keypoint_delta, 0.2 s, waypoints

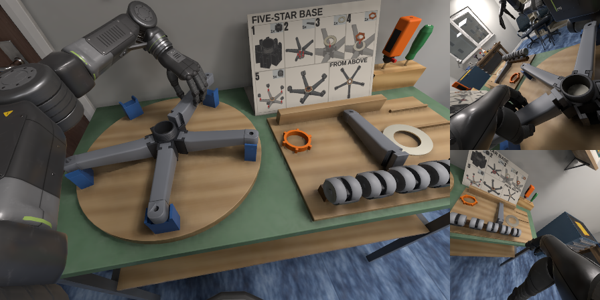R 425 175 12, 0 100 0, 37 0 93, 96, tips 15 -12 123, 21 106 124, 4 106 125, -13 107 122, -28 104 102. L -125 322 493, 9 100 -4, -87 10 49, 32, tips 15 -23 124, 22 -69 126, 4 -69 125, -12 -68 122, -27 -68 109. Base. Head 22 39. Camera 430, -5 75 66, 100 7 0

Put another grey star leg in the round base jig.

R501500500499500500499500500 L500522500514498492488501507t500470490i499515496m500505498r500504499l501502500 B500500500
